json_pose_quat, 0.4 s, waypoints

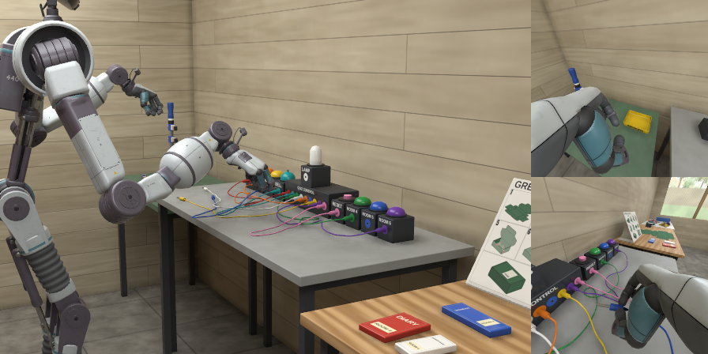R 682 -335 101, 43 5 -90, 14 -99 1, 0, tips 25 44 133, 27 72 135, 9 56 79. L 595 554 302, 30 -36 -88, -76 -65 0, 10, tips 24 -37 133, 26 -80 135, 9 -54 93. Base. Camera -360 -2345 553, 45 87 -17, 89 -46 -1
{"right": {"position": [0.682, -0.335, 0.101], "rotation": [0.011, -0.972, -0.069, -0.223], "gripper": 0.000, "thumb": [0.025, 0.044, 0.133], "index": [0.027, 0.072, 0.135], "middle": [0.009, 0.056, 0.079]}, "left": {"position": [0.595, 0.554, 0.302], "rotation": [0.101, 0.880, -0.409, 0.218], "gripper": 0.010, "thumb": [0.024, -0.037, 0.133], "index": [0.026, -0.080, 0.135], "middle": [0.009, -0.054, 0.093]}, "base": [0.000, 0.000, 0.000]}

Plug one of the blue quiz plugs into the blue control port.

{"right": {"position": [0.757, -0.305, 0.081], "rotation": [-0.026, -0.979, 0.046, -0.196], "gripper": 0.001, "thumb": [0.026, 0.051, 0.130], "index": [0.028, 0.065, 0.132]}, "left": {"position": [0.594, 0.554, 0.301], "rotation": [0.101, 0.881, -0.409, 0.218], "thumb": [0.024, -0.036, 0.133], "middle": [0.008, -0.055, 0.092]}, "base": [0.000, 0.000, 0.001]}
